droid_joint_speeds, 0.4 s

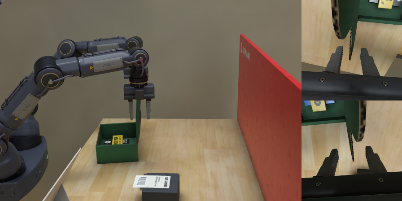R joints -12 46 3 44 -21 95 -77, 600 -164 208, -1 0 -100, 100 0 -1, 51. L joints -9 45 9 45 -26 95 -75, 599 167 209, 0 0 -100, -100 0 0, 33. Torso joints 395. Base. Camera 573 -1427 649, 5 96 -29, 100 -7 -4

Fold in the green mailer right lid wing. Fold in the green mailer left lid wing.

[0.03, -0.01, 0.00, 0.15, 0.00, -0.14, 0.02, 0.79, 0.03, 0.00, 0.00, 0.13, 0.00, -0.13, 0.02, 0.76, 0.000, 0.000, 0.000, 0.000]
